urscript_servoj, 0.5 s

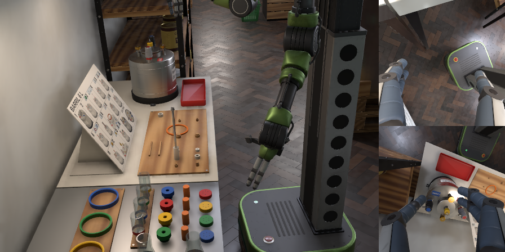R joints 28 12 114 -24 -97 -146, 469 -467 377, -2 6 -100, -32 94 7, 61, tips 0 -40 146, 12 38 146, -12 38 146. L joints 58 -5 63 15 -107 -8, 242 339 11, 21 -27 -94, -52 -84 12, 126, tips 0 75 145, 12 -74 147, -12 -74 147. Torso joints 817. Base. Camera 528 1583 868, -4 -88 -47, -100 8 -6
servoj([0.4839, 0.2010, 1.9873, -0.4194, -1.6866, -2.5418]) # right
rq_move(132) # right
set_thumb([0.000, -0.040, 0.146]) # right
set_index([0.012, 0.038, 0.146]) # right
set_middle([-0.012, 0.038, 0.146]) # right
servoj([1.0133, -0.0793, 1.1074, 0.2617, -1.8654, -0.1379]) # left
rq_move(0) # left
set_thumb([0.000, 0.075, 0.145]) # left
set_index([0.012, -0.074, 0.147]) # left
set_middle([-0.012, -0.074, 0.147]) # left
set_torso([0.817])
set_base([0.000, 0.000, 0.0000])

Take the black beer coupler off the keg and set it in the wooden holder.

servoj([0.4967, 0.1955, 1.9955, -0.4072, -1.6856, -2.5491]) # right
set_thumb([0.000, -0.040, 0.145]) # right
set_index([0.012, 0.039, 0.146]) # right
set_middle([-0.012, 0.039, 0.146]) # right
servoj([1.0168, -0.0917, 1.1258, 0.2598, -1.8694, -0.1409]) # left
set_base([0.028, 0.021, 0.1119])
